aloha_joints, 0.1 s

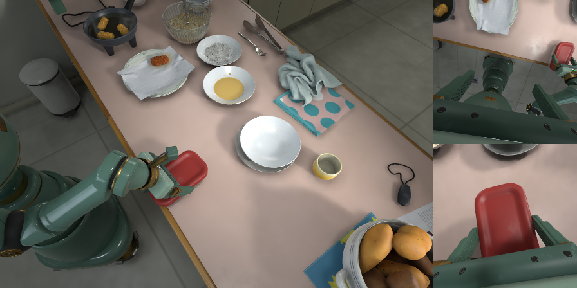R joints 8 8 18 114 52 -109 18, 456 -355 73, 53 4 -85, 9 -100 0, 97. L joints 125 6 -95 80 -96 115 -144, 411 -23 423, 0 0 -100, 0 -100 0, 110. Torso joints 435. Camera 385 -633 697, 30 41 -86, 82 -58 1
[2.185, 0.104, -1.666, 1.405, -1.679, 1.999, -2.511, 1.00, 0.136, 0.137, 0.310, 1.983, 0.915, -1.907, 0.308, 0.88, 0.435]

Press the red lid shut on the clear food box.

[2.185, 0.104, -1.666, 1.405, -1.679, 1.999, -2.511, 1.00, 0.135, 0.137, 0.310, 1.984, 0.914, -1.906, 0.308, 0.79, 0.435]
